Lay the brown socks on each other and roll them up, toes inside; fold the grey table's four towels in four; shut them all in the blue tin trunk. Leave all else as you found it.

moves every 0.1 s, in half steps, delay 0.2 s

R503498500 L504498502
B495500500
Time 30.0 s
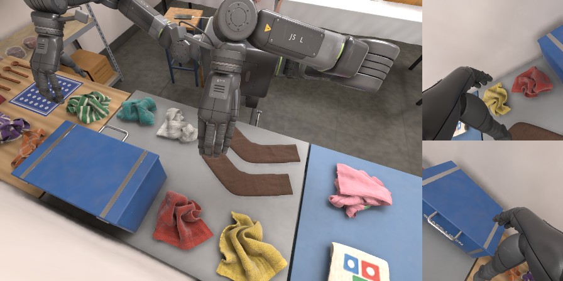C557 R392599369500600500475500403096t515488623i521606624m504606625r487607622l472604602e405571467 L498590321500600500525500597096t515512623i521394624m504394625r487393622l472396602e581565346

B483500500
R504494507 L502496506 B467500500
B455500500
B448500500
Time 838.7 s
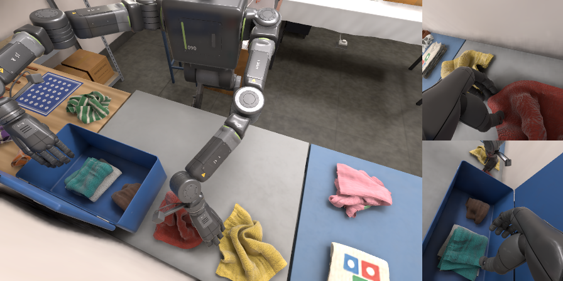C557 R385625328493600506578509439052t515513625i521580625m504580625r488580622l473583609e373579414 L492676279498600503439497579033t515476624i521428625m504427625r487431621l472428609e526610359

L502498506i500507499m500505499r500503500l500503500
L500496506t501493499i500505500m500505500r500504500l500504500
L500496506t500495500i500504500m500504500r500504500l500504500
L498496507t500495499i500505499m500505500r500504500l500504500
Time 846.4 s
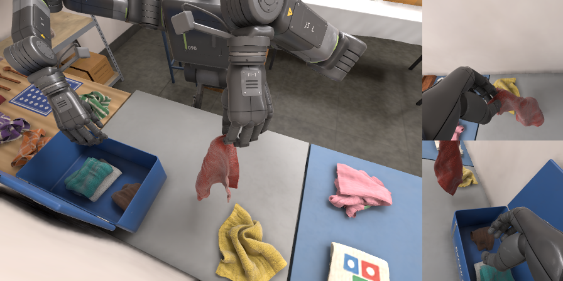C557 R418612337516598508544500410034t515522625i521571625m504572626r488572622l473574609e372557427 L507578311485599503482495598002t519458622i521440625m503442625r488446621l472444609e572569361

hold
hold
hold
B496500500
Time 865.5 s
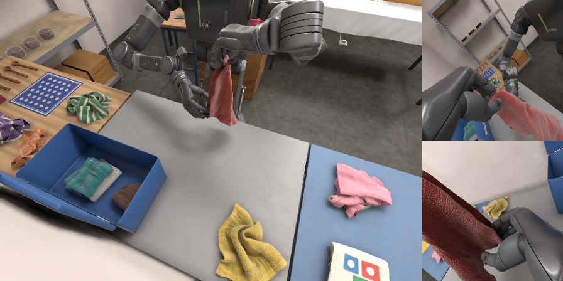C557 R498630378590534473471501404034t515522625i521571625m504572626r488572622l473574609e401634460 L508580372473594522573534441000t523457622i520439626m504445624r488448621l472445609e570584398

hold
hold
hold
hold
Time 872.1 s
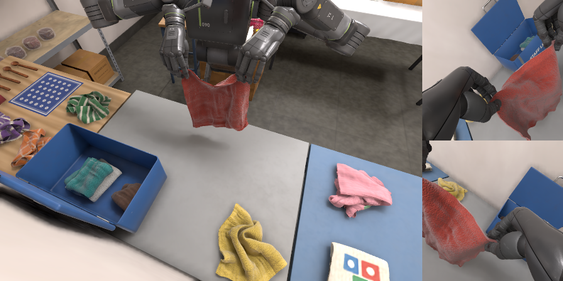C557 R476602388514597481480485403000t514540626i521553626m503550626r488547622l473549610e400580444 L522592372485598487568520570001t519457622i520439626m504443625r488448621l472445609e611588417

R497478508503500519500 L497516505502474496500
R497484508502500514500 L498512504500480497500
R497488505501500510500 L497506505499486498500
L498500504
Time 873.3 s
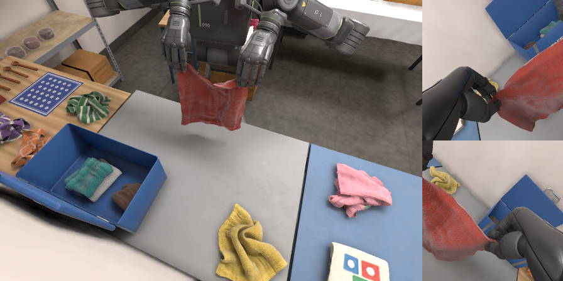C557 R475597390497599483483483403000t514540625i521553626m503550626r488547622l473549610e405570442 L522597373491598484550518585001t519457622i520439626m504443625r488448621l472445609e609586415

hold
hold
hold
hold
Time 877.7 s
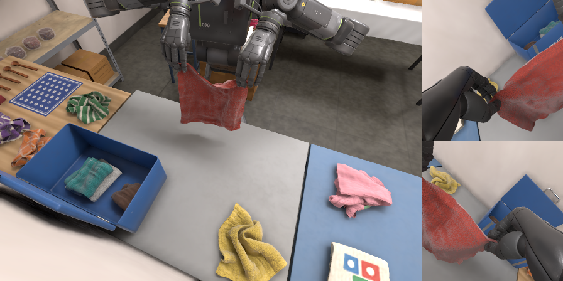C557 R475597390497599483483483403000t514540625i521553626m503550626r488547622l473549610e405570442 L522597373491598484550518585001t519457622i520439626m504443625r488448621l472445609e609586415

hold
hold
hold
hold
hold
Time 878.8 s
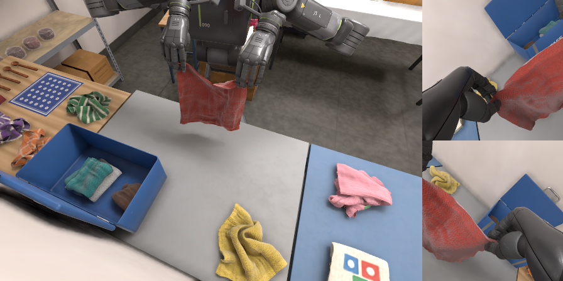C557 R474598391497599483483483403000t514540625i521553626m503550626r488547622l473549610e404571442 L522598373491598484550518585001t519457622i520439626m504443625r488448621l472445609e609587415

R489506515 L498512513
R489508515 L498512513
R490508516 L499510511
R489508515 L499510511
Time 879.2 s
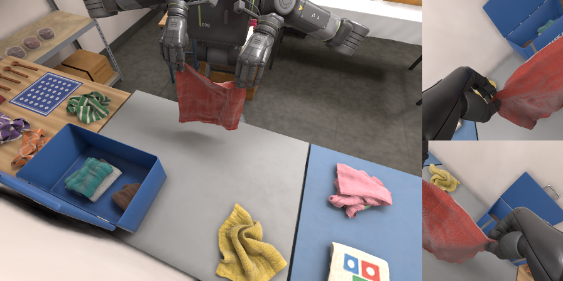C557 R472599393497599483483483403000t514540625i521553626m503550626r488547622l473549610e403572443 L522601375491598484550518585001t519457622i520439626m504443625r488448621l472445609e610588416

R490506513 L499508511
R492506512 L498508510
R494504511 L499506508
L500504506
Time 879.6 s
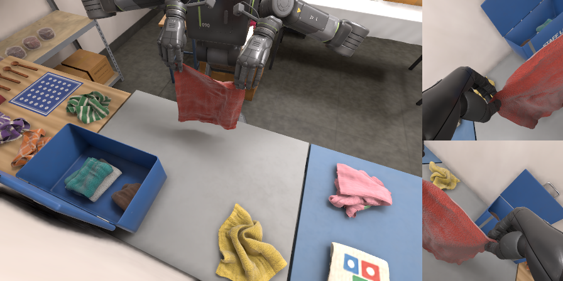C557 R471601395497599483483483403000t514540625i521553626m503550626r488547622l473549610e400573445 L522603377491598484550518585001t519457622i520439626m504443625r488448621l472445609e611589416

R497498505
hold
hold
hold
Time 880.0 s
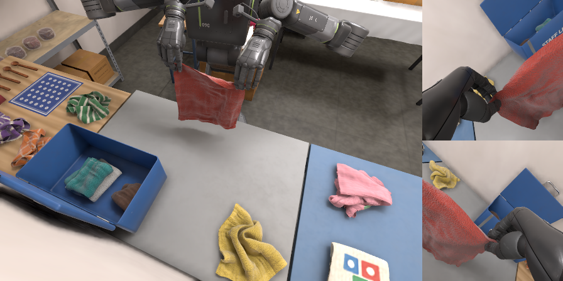C557 R470602396497599483483483403000t514540625i521553626m503550626r488547622l473549610e399574445 L522604377491598484550518585001t519457622i520439626m504443625r488448621l472445609e611589417

hold
hold
hold
hold
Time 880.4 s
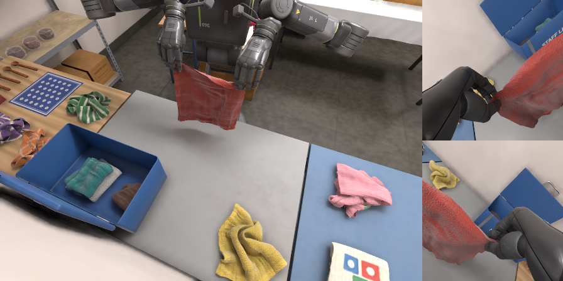C557 R470602396497599483483483403000t514540625i521553626m503550626r488547622l473549610e399573445 L522604377491598484550518585001t519457622i520439626m504443625r488448621l472445609e611589417

hold
hold
hold
hold
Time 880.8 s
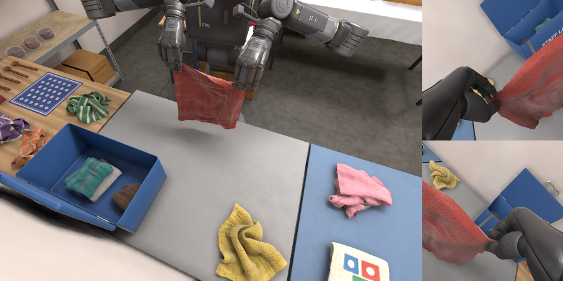C557 R470602396497599483483483403000t514540625i521553626m503550626r488547622l473549610e399573445 L522604377491598484550518585001t519457622i520439626m504443625r488448621l472445609e611589417

hold
R498502501 L500502503
R498506501 L500508503
R498512504 L500516503
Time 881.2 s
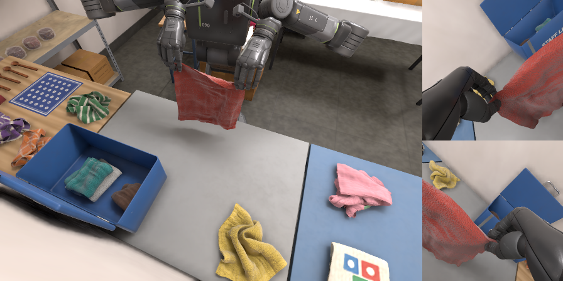C557 R470602396497599483483483403000t514540625i521553626m503550626r488547622l473549610e399573445 L522604377491598484550518585001t519457622i520439626m504443625r488448621l472445609e611589417

R498516504 L498522504
R498520504 L498528504
R498522504 L501532504
R498524507 L501532504
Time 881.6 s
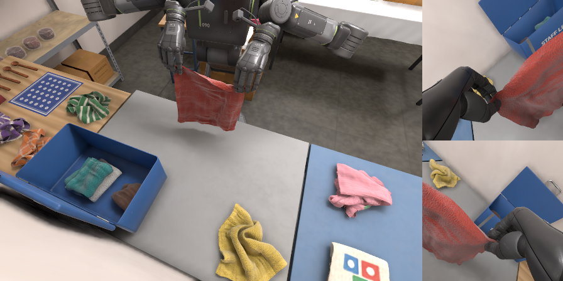C557 R470605396497599483483483403000t514540625i521553626m503550626r488547622l473549610e399575445 L522608378491598484550518585001t519457622i520439626m504443625r488448621l472445609e612591417

R498524507 L501530504
R498524504e498506501 L500530503
R498522501 L500530500
R495520494 L498528494
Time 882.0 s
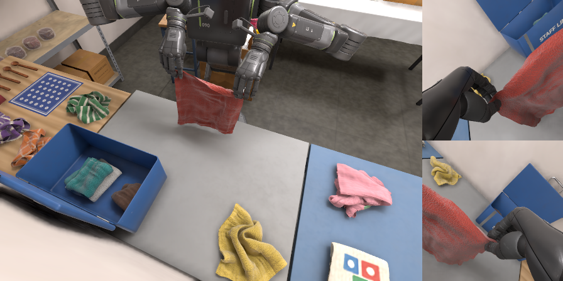C557 R470610397497599483483483403000t514540625i521553626m503550626r488547622l473549610e398578445 L522615378491598484550518585001t519457622i520439626m504443625r488448621l472445609e613594418

R492520488 L495526488
R487520479 L490520479
R486520472 L488518474
R485518468 L487516469
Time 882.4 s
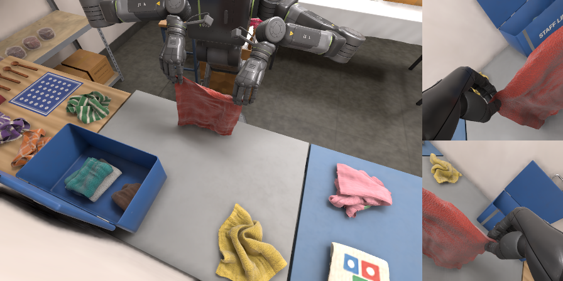C557 R469615394497599483483483403000t514540625i521553626m503550626r488547622l473549610e398581446 L521621375491598484550518585001t519457622i520439626m504443625r488448621l472445609e613597419

R484516466 L487518469
R485518468 L487520469e485504489
R485520468 L487520469500498500500
R485524468 L487522469
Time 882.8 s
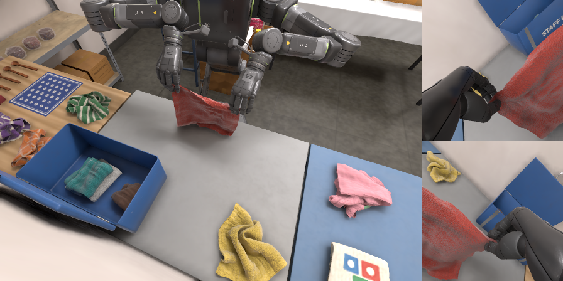C557 R466620387497599484483483403000t514540625i521553626m503550626r488547622l473549610e397584446 L519626368491598485550518585001t519457622i520439626m504443625r488448621l472445609e610599416

R485526468 L487526469500500500500
R485528468 L488526468
R487528469 L487526469
R487528469e503512497 L488528471
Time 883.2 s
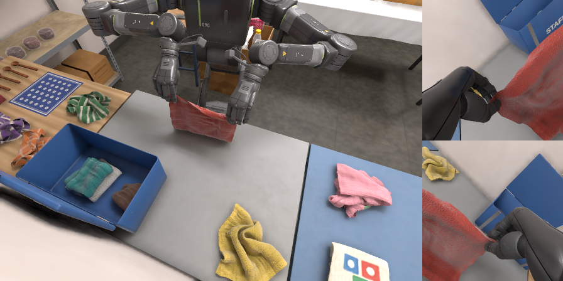C557 R464624380497599483483483403000t514540625i521553626m503550626r488547622l473549610e397587446 L516630362491598485549517585001t519457622i521439626m504443625r488448621l472445609e608601415

R487528469e503510497 L487528469
R487528469 L487528469
R487530469 L487530469
R487530469 L488530471
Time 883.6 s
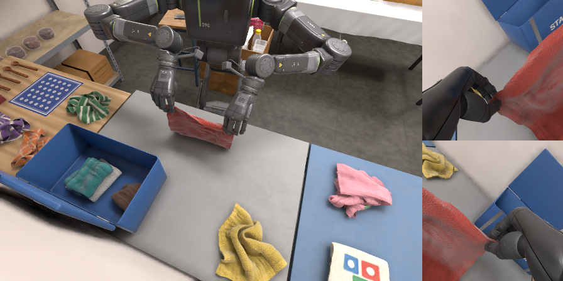C557 R461632373497599483483483403000t514540625i521553626m503550626r488547622l473549610e397590445 L514637355491598485550517585001t519457622i520439626m504443625r488448621l472445609e603604412

R487530469 L488530471
R488532471 L488530471
R488530471 L488530471
R486528472 L488528471
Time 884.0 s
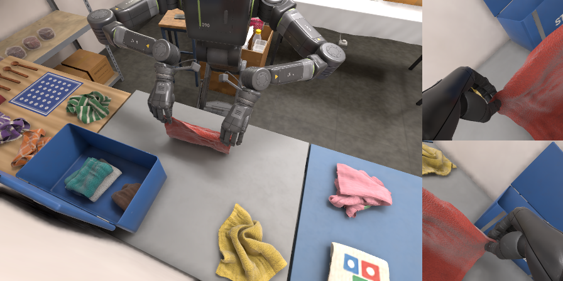C557 R459637367497599484483483403000t514540625i521553626m503550626r488547622l473549610e398593444 L511643349491598485550517585001t519457622i520439626m504443625r488448621l472445609e600607411

R489526475 L491524474
R490518482 L491518481
R494512490 L495512488
hold
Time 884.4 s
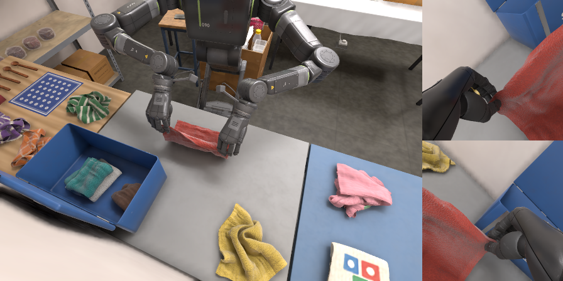C557 R456644360497599484483483403000t514540625i521553626m503550626r488547622l473549610e400598443 L509650342491598485549517585001t519457622i520439626m504443625r488448621l472445609e595610409

R500500500
hold
hold
hold
hold
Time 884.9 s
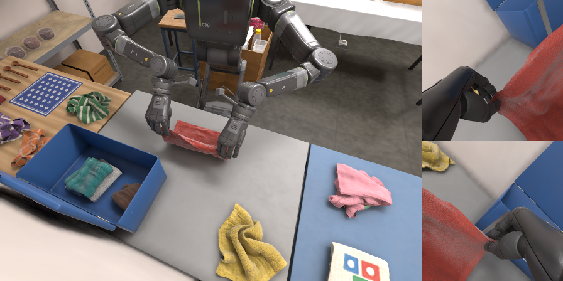C557 R456645359497599483483483403000t514540625i521553626m503550626r488547622l473549610e400598443 L509650342491598485549518585001t519457622i520439626m504443625r488448621l472445609e595610409

L500498503
R499498508501500502500 L500500506502500499500
R500502513503500500500 L501504510
R500506521506500498500e493492504 L499508517505500496500
R501512528509498498500e491496505 L500512524507498496500e499496498
R500514534507498499500 L498514528507498496500
R500518537504500499500 L501516528
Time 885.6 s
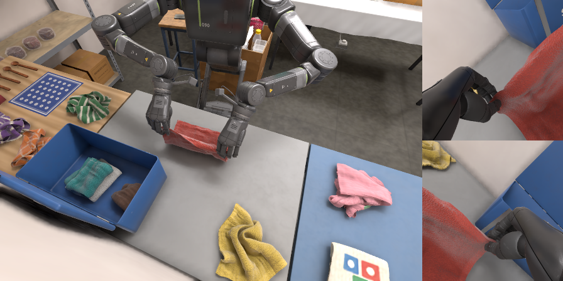C557 R456646362497599485483485403000t514540625i521553626m503550626r488547622l473549610e400598443 L509652343492599486550516585001t519457622i520439626m504443625r488448621l472445609e595611409

R501520538500500500500 L501520531500500500500
R503522537494498502500 L502522530494500502500
R503524537489498502500 L502522530490500506500
R503526537486500502500 L504524529487498506500
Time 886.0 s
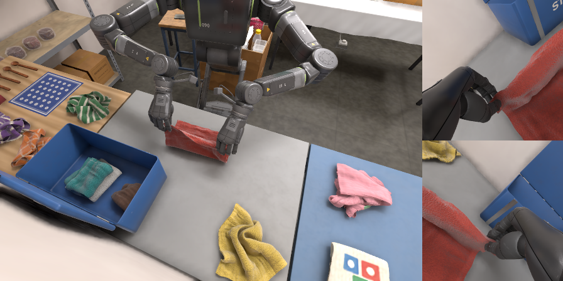C557 R456650369498599488483488402000t514540625i521553626m503550626r488547622l473549610e397600447 L509656350494599489549513586001t519457622i520439626m504443625r488448621l472445609e597612410

R503526537484500503500 L504522529485498507500
R503526534484500503500 L504522529485500507500
R503528534483500502500e490524516 L504522529487500509500
R503528534483500502500 L504522529487500509500
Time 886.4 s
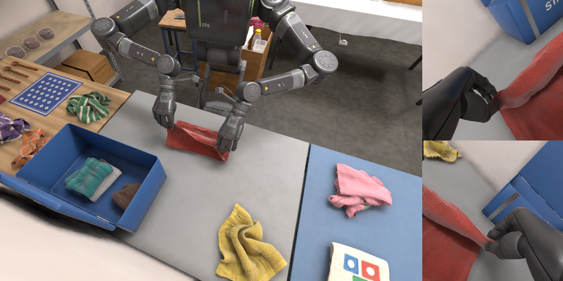C557 R457655375496598479484479404000t514540625i521553626m503550626r488547622l473549610e394604449 L509660354490598481548522585001t519457622i521439626m504442625r488448621l472445609e600616413

R506528534484498503500 L504520526487500509500
R506528534487500503500 L505520525485500507500
R505530533486500502500 L507520526487500506500
R505530533486500502500 L507520526487498506500
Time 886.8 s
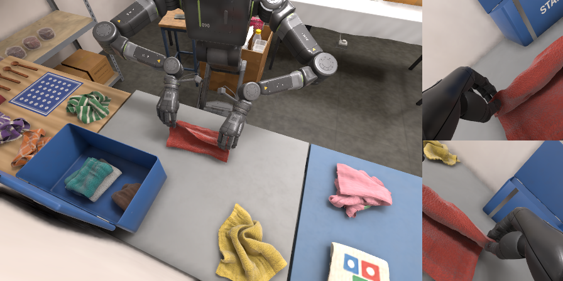C557 R458661381495595468485468407000t514540625i521553626m503550626r488547622l473549610e393610453 L510665359484595472546533582001t519457622i521439626m504442625r488448621l472445609e604622419

R505530530486500502500 L505518525488498508500
R508532530487500503500 L507520526488500508500
R507530526487500503500 L508518522490500506500
R507528523489498502500e507524508 L509516519491500505500e513512521
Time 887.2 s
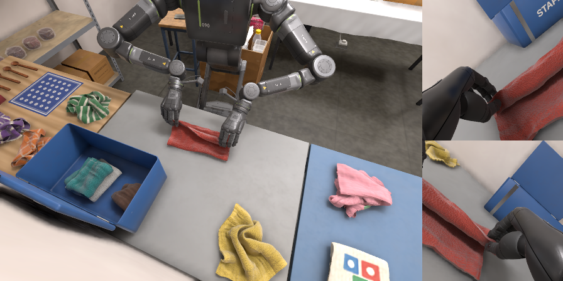C557 R459668388493590458486457411000t514540625i521553626m503550626r488547622l473549610e393619457 L511670364479590462544543579001t519457622i521439626m504442625r488448621l472445609e608629426

R504520517493500501500 L506510516493500504500
R503514513494500500500 L505506512494500502500
hold
L500500503
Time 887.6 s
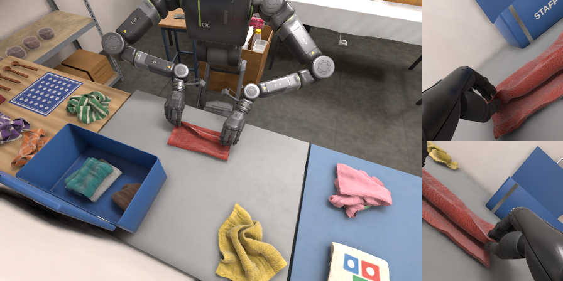C557 R460673391492587452487452414000t514540625i521553626m503550626r488547622l473549610e394622458 L512673368476587458542549576001t519457622i521439626m504442625r488448621l472445609e609630429

hold
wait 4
L502498499
hold
hold
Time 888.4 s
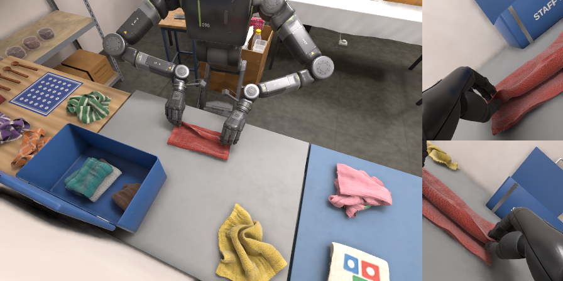C557 R461674392493587451486450414000t514540625i521553626m503550626r488547622l473549610e394623458 L512673368476587456542550576001t519457622i521439626m504442625r488448621l472445609e610631430

hold
Rt503523491i499487495m501494497r500502500l499502500 Lt498490496i500512496m500505498r500499500l500499500
R498498501t502509495i500498498m501502498r500508500l498508500 Lt497501499i500505498m500499499r500493501l499493501
Rt501494499i500508499m501510499r499519502l499515500 L500496500t496513502i500497499m500493500r500492500l500489501
Rt500488499i499513500m501514499r500513500l500515500 Lt496516502i500494499m500492500r500489500l500491500
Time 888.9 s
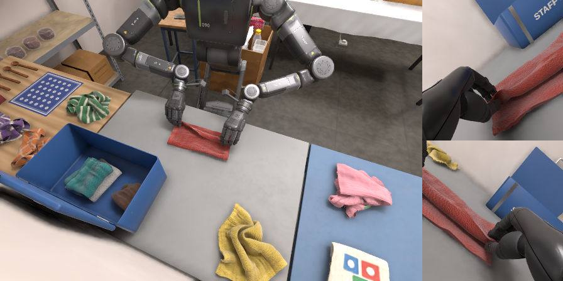C557 R461674392493587451486450414000t515540625i522553626m503550626r488548622l472550610e394623458 L512673368476587456542550576002t519457622i521439626m504442626r488447621l472445609e610631430

Rt500486500i499511499m500513500r500508499 Lt497515502i500492500m500492500r500491500l501493500
Rt500492500i500506499m500507500r500504499l501505500 Lt499507501i500496500m500496500r500493500l500494500
Rm500502500 Lm500499500l500496500
Ri500499500r500502500
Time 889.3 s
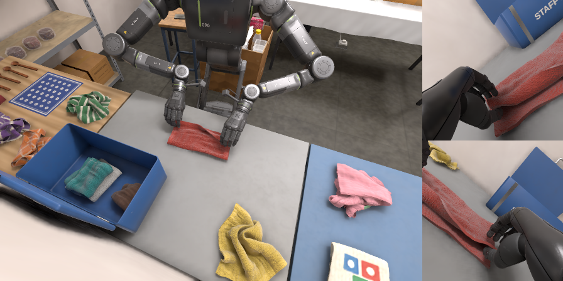C557 R460674392493587451486450414021t515529624i521565625m504565625r487563622l472566610e394623458 L512673367476587456542550576026t515474624i521433625m504432625r488434622l473433610e610631430

R500498500i500499501 Lt500499500
R499498498 L498498501
R500496497t500499501 L497496500
R499496496 L496496498
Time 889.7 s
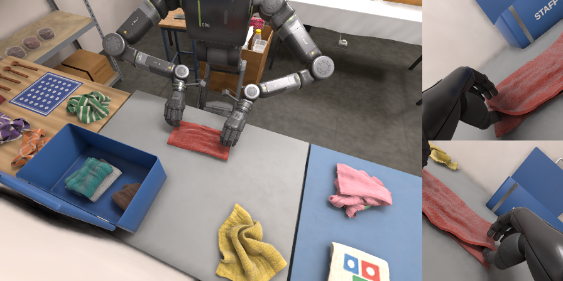C557 R460673392493587451486450414022t515528624i521565626m504566625r487566622l473567610e394623458 L512673368476587456542550576026t515474625i521433625m504432625r488432621l472430610e610631430

R499496496 L497496497
R497496497 L499496498
R499494498 L499494498
R499494498
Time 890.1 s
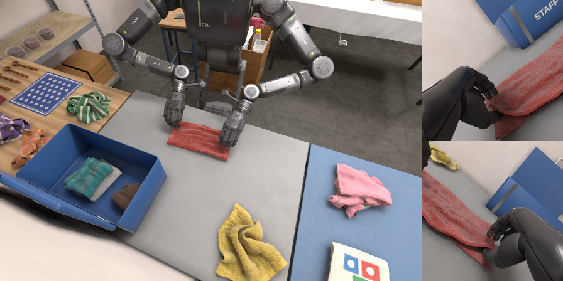C557 R460673391493587451486450414023t515527625i521565626m504566625r487566622l473567610e394623458 L512673367476587456542550576026t515474625i521433625m504432625r488432621l472430610e609631429

Rt500501500 L500496503
R500496506 L501496507
R502496511 L505494512
R502496517 L506492516
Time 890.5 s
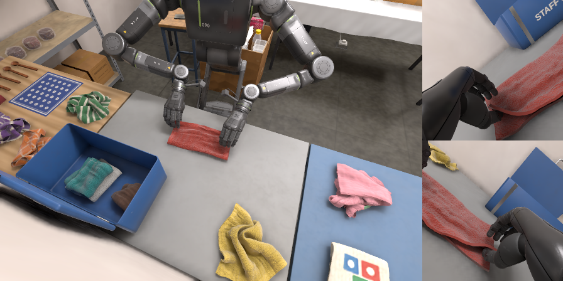C557 R460672390493587451486450414023t515528625i521565626m504566625r487566622l473567610e394623458 L512672367476587456542550576026t515474625i521433625m504432625r488432621l472430610e609631429

R501498520 L507492520
R503498521 L508494522
R503498521 L508494522
R504496520e500498500 L507492520
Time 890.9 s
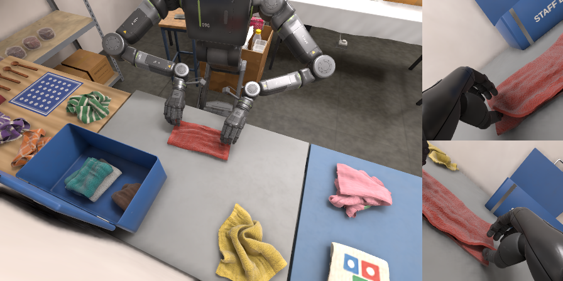C557 R460672393493587451486450414022t515528625i521565626m504566625r487566622l473567610e393623459 L513671370476587456542550576026t515474625i521433625m504432625r488432621l472430610e611630430

R503494519 L507490520
R502488517 L510488521
R500484516 L511484522
R500478516 L511478522
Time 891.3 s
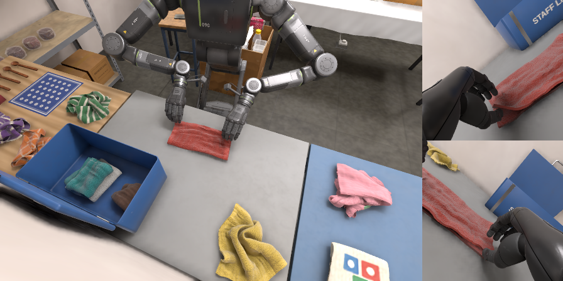C557 R461671397493587451486450414022t515528625i521565626m504566625r487566622l473567610e393623459 L515670374476587456542550576026t515474625i521433625m504432625r488432621l472430610e613629432

R500474513 L511476519
R499474511 L510476518
R499478508 L507480515
R498486507 L506484510
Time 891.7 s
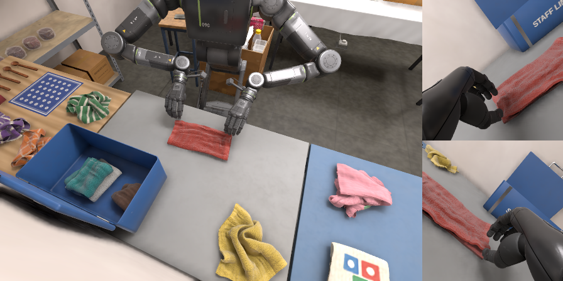C557 R461667400493587451486450414022t515528625i521565626m504566625r487566622l473567610e392622460 L517665378476587456542550576026t515474625i521433625m504432625r488432621l472430610e617626434

R500492506 L505490506
hold
hold
R500498500
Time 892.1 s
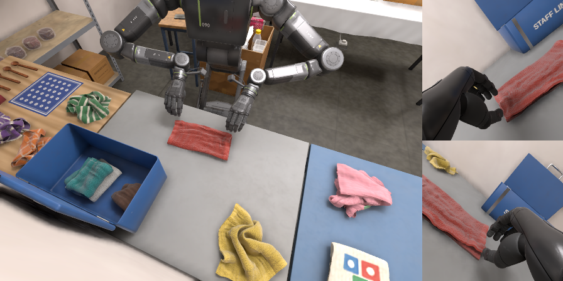C557 R461665401493587451486450414022t515528625i521565626m504566625r487566622l473567610e391622460 L518663380476587456542550576026t515474625i521433625m504432625r488432621l472430610e618625435

L498498501
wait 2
R499494498503498500500t500495499i500505499m500504500r500505500l500505500 L500496497503502497500t500505500i500495500m500495500r500495500l500495500
R499490496508496501500t500491499i500509499m500508500r500509500l500510500 L502492490506506495500
R499484490516492500500t500492500i500508500e489464491 L506486482512510490500
R500480484521488500500 L508482475518514484500m500499500
R499474480527486501500 L511476470521516482500
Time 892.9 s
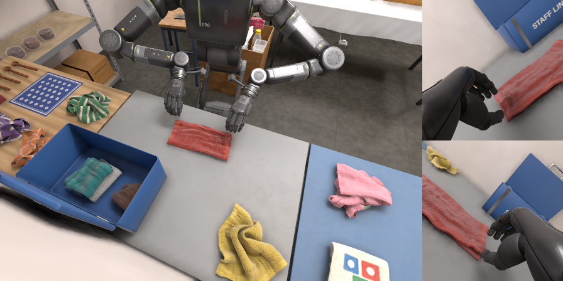C557 R461664401493588453488453413031t515524624i521570625m504570625r487571622l473572610e391620460 L519663379476588459544548576033t515477625i521429625m504429625r488428621l472426610e618624434

R499472480528484499500 L509474468523518480500e497440466
R499470480528484499500 L511474467526518481500
R500472479530484498500 L509474468526520481500
R501472480530484498500 L508476469526520481500
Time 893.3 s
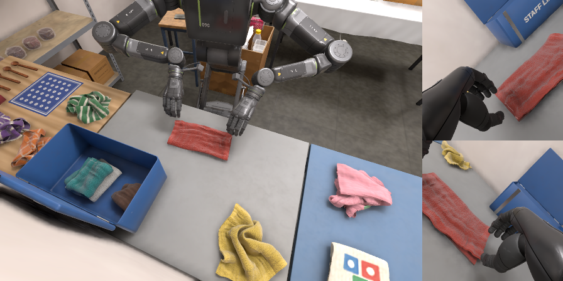C557 R462660397496595468496468405040t515519625i521574625m504574625r487575622l473577610e388610458 L521659374484595473557531576036t515478625i521428625m504428625r488427621l472425610e618614428

R501472480528484499500 L508476469524520479500
R506474479527482501500 L505478469523520480500
R511480480525480502500 L504480470520522483500
R524486479520474501500e521466472 L496486471514526485500
